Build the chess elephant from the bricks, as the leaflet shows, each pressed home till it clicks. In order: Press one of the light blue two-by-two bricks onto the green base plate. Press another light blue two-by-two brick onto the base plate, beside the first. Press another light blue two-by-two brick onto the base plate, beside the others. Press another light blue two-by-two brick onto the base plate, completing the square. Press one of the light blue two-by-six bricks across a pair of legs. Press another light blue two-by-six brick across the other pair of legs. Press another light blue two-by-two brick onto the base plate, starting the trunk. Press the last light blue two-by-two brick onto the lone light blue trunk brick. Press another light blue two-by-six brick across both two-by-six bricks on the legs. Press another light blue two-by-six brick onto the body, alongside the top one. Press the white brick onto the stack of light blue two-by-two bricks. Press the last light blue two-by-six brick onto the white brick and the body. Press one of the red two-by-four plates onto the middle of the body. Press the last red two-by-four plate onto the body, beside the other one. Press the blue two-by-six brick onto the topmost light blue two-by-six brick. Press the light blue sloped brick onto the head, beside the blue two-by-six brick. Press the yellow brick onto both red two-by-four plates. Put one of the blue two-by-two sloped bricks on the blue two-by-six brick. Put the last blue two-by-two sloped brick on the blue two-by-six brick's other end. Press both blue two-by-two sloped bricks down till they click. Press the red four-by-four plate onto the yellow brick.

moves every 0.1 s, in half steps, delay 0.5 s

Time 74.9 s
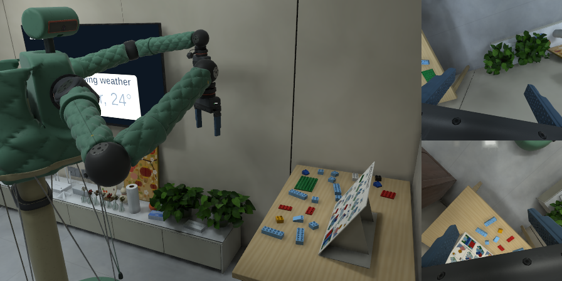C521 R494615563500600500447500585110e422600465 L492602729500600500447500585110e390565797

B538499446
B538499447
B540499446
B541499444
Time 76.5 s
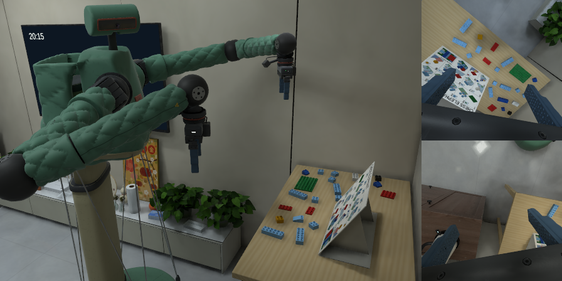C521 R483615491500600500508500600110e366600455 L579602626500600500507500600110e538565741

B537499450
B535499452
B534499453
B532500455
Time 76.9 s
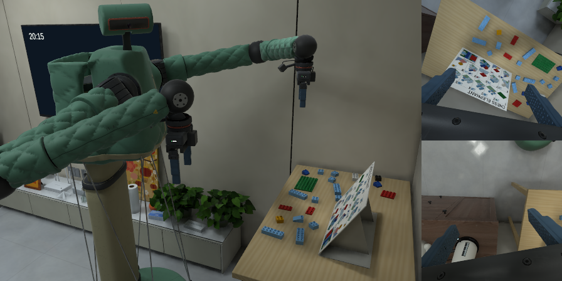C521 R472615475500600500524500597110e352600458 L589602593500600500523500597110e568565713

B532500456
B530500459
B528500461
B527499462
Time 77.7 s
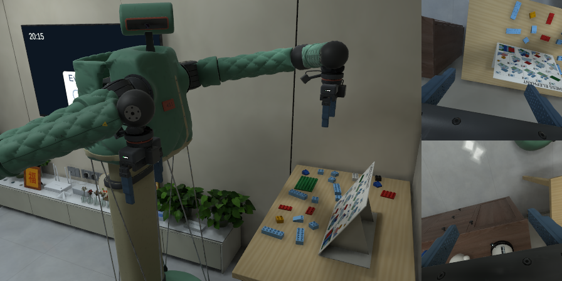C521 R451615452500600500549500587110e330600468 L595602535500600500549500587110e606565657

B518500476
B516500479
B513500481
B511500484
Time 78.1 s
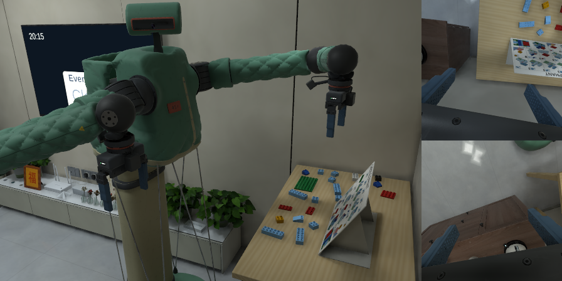C521 R441615445500600500557500582110e323600473 L592602513500600500557500582110e615565634

B510500487
B508500490
B505500493
B503500496
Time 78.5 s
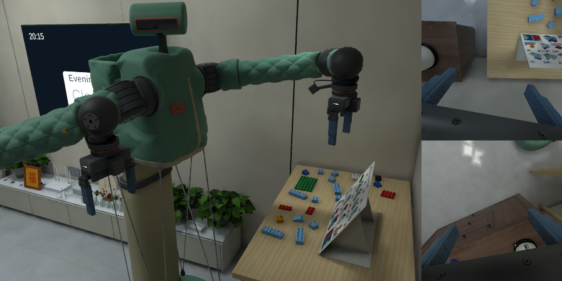C521 R434615441500600500563500578110e318600477 L590602498500600500563500578110e621565618

hold
hold
L505504532
L511516560500498500500
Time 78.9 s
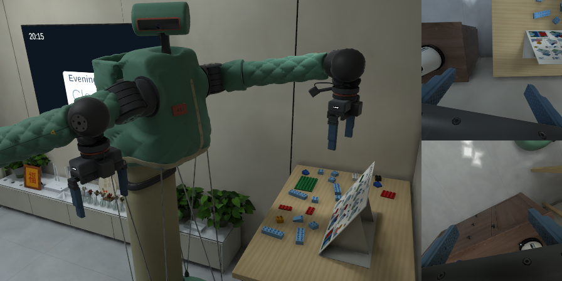C521 R430615439500600500566500575110e316600479 L588602490500600500565500576110e623565611

L521540588
L521562598500496500497
L524578605e526542589
L522578602500496500492
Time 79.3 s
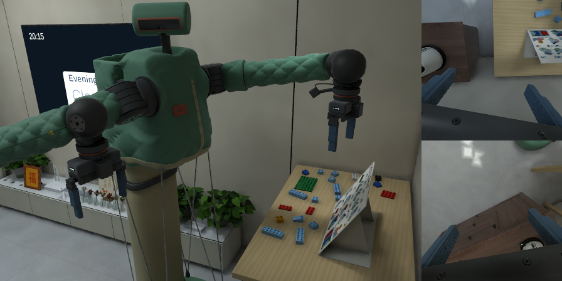C521 R430615439500600500566500575110e316600479 L588602490500600500566500575110e624565612

L519578602501494502500
L518578600501494502492
L521580601500496500500
L522580602500496500491e505538598
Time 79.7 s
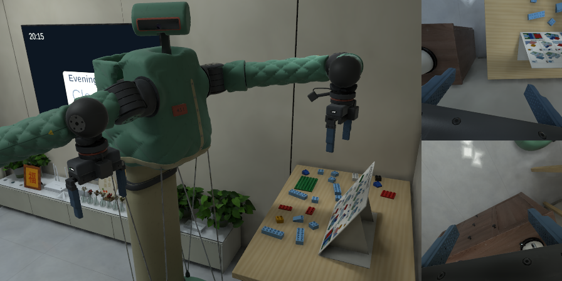C521 R430615439500600500566500575110e316600479 L592612508500600500564500577107e630572631

L522578602500494500500
L523580604500494500491
L522582605500494500500
L520580604501494502491
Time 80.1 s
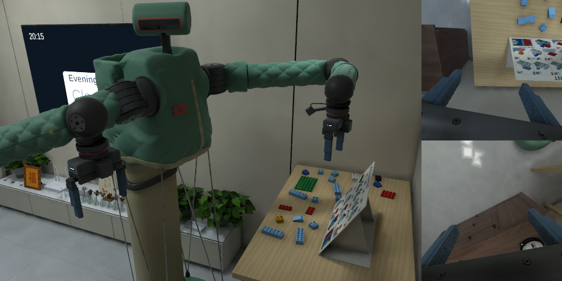C521 R430615439500600500566500575110e316600479 L596629528500600500561500579092e633582653

L522578602501494502500e483524595
L522580602500494500490
L522580602500494500500
L520580604500494500496
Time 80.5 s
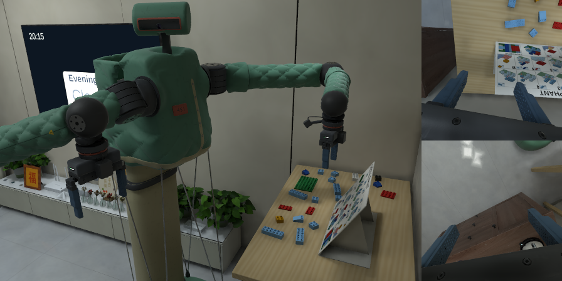C521 R430615439500600500566500575110e316600479 L601647550500600500558500581074e632589675

L522578602500492500500
L522580602500492500500
L522578602500494500500e464508577
L522580602500494500500e463504575
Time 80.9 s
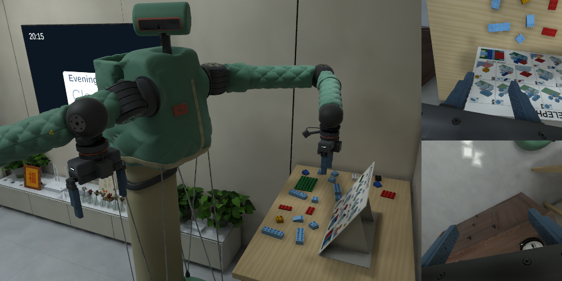C521 R430615439500600500566500575110e316600479 L605664571500600500555500584055e627595697

L522580602500494500500e462504571
L519578599500494500500e464500564
L522578600
L524580601499496498500
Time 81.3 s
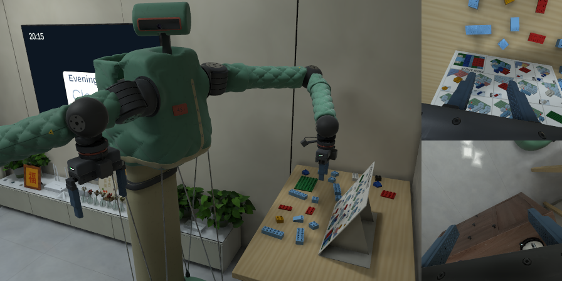C521 R430615439500600500566500575110e316600479 L610681592500600500550500586051e619598717

L521580601500494500500
L521578601500494500500
L521578601500496500500
L519578599499496498500
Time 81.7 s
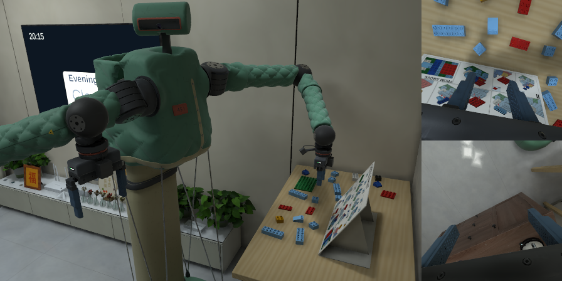C521 R430615439500600500566500575110e316600479 L615699613500600500547500588051e611598732

L518572588499496498500
L515566574
L512556557502498499500
L507542538
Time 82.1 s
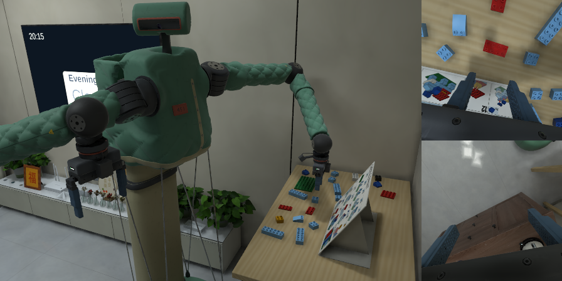C521 R430615439500600500566500575110e317600478 L619716634499600500544500590051e603597743

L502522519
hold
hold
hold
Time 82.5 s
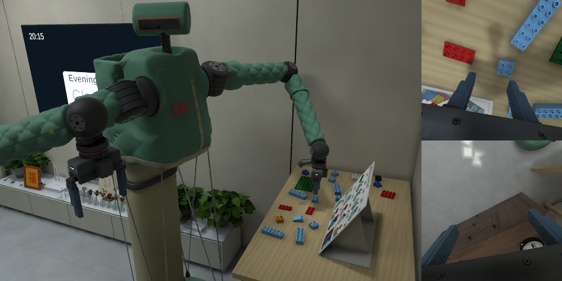C521 R430615439500600500566500575110e317600478 L623731651500600500542500591051e600597747

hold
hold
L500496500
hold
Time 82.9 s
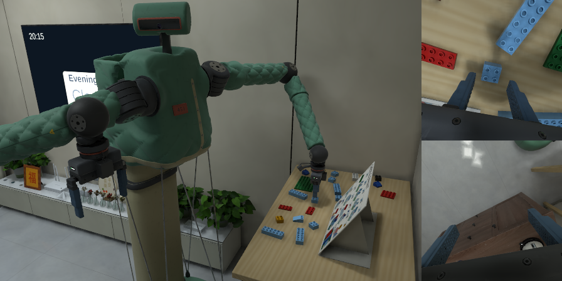C521 R430615439500600500566500575110e317600478 L624736655500600500541500591051e600598747

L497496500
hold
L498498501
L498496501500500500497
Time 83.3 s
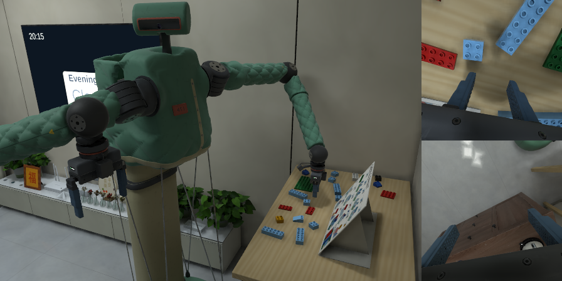C521 R430615439500600500566500575110e317600478 L624736655500600500541500591051e600598747

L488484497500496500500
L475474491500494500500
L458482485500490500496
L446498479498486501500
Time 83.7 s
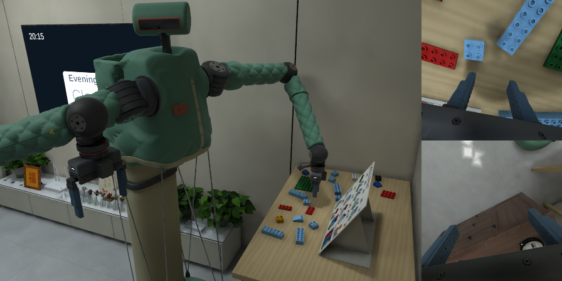C521 R430615439500600500566500575110e317600478 L624735654500600500541500591051e600598747

L452516481498488501500
L467522488500494500500
L483516495500498500500
hold
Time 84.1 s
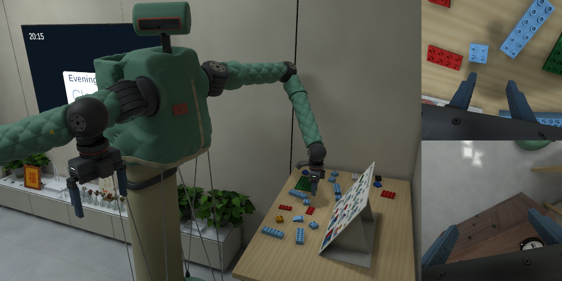C521 R430615439500600500566500575110e317600478 L619732653500600500537500593044e599597748

hold
hold
L498520501e514510482
L500540500e521518471
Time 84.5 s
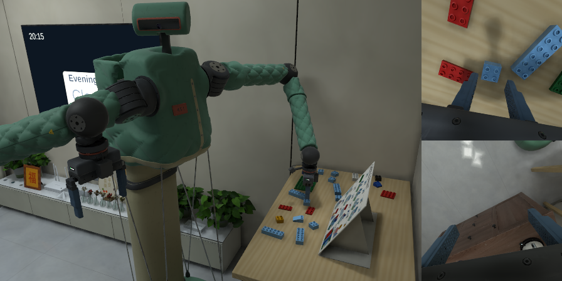C521 R430615439500600500566500575110e317600478 L612736650500600500532500595044e600600745

L502540499
L498528501
L498516501
L498506501500500500460
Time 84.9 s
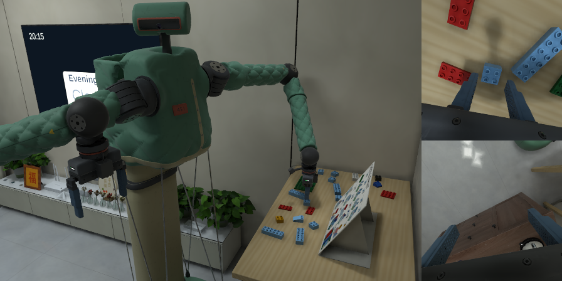C521 R430615440500600500566500575110e317600478 L612738650500600500532500595044e601600745

L500500503500500500460
L500498503500500500460
L498498501499500498460
hold
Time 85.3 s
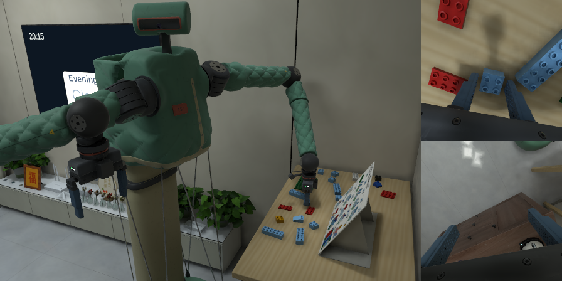C521 R430615439500600500566500575110e317600478 L612745649500600500532500595044e603603741

hold
L500494503
L501470504
L504444512500502500500
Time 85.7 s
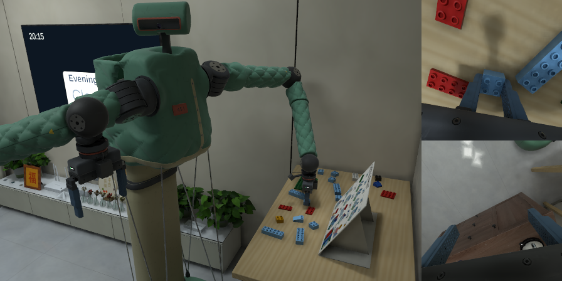C521 R430615439500600500566500575110e317600478 L612745649500600500532500595031e603603741

L512430539500508500500
L523430568500512500500
L531458595500512500500
L538486607501514502500
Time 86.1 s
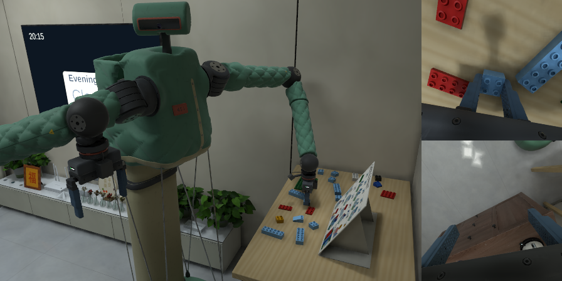C521 R430615439500600500566500575110e317600478 L612741650500600500532500595031e603602742

L538508603501512502500
L533520591500510500500
L524530565
L514534540502504499500
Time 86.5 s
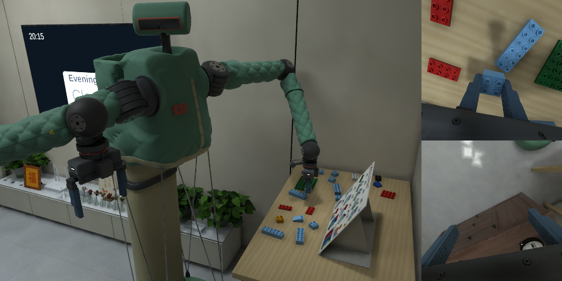C521 R430615439500600500566500575110e316600479 L617730662500600500539500592031e593592755

L505530519
L501522507
L498514501
L497510500
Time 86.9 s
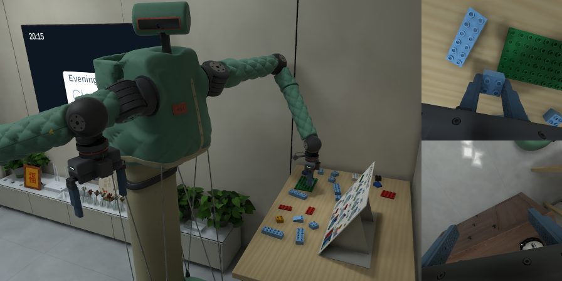C521 R430615439500600500566500575110e317600478 L624734681499600500545501589031e587588760

L497506500
L498502501
hold
hold
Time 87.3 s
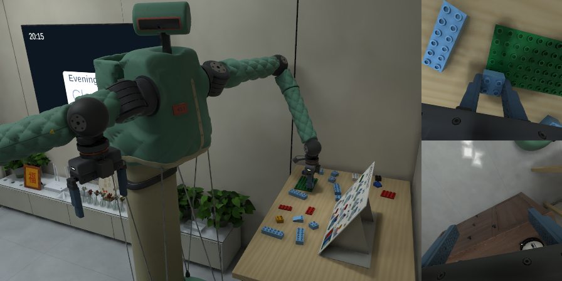C521 R430615439500600500566500575110e317600478 L624740683500600500546500589031e589590758

hold
L498500504
L498502507
L498502507
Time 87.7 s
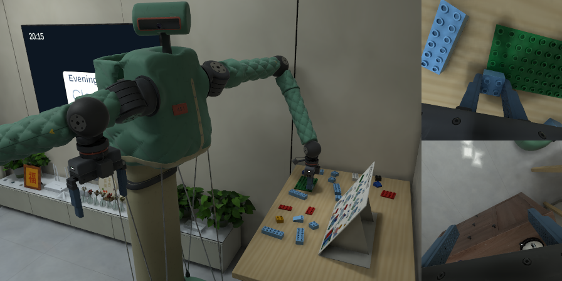C521 R430615439500600500566500575110e317600478 L624741683500600500546500589031e590590758

L498500504
L498502501
L498504501
L500502503
hold
L498498501
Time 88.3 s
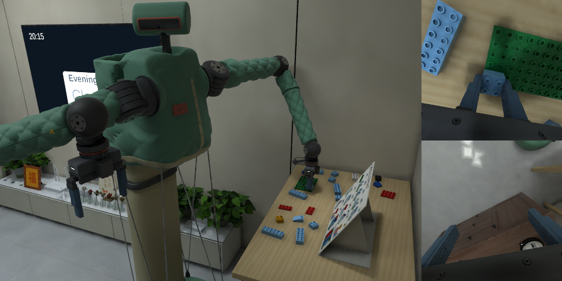C521 R430615439500600500566500575110e317600478 L624742684500600500546500589031e590590758

L494498499
L496500498
L500500497
L502502499
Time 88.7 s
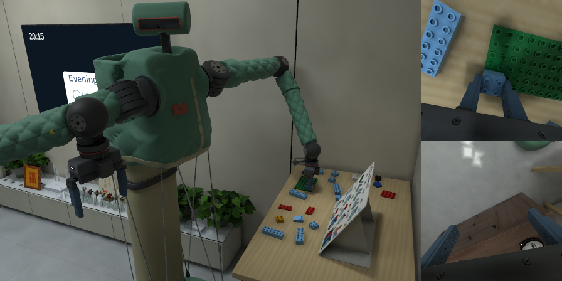C521 R430615439500600500566500575110e317600478 L624742685500600500546500589031e590590757

L500506500
L500512503
L500516503
hold
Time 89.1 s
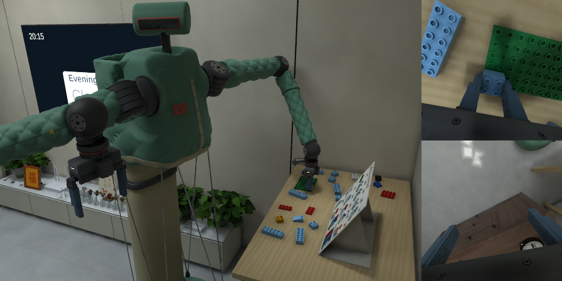C521 R430615439500600500566500575110e317600478 L624742684500600500546500589031e590591757

hold
hold
L500504503
L500498503500500500512
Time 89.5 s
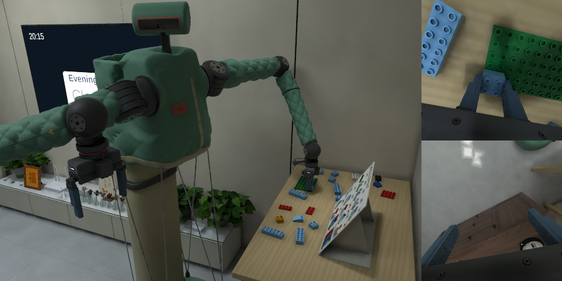C521 R430615439500600500566500575110e317600478 L624743684500600500546500589031e591591757

hold
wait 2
L497490500
L500464503499502498500
L509436508499506498504
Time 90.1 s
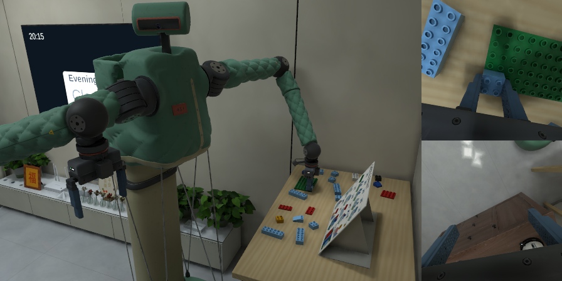C521 R430615439500600500566500575110e317600478 L624743684500600500546500589041e590591757

L539426527500514500500
Re502496496 L573438547501522502504e473482524
L598470560498526501500
L608500566498528501500
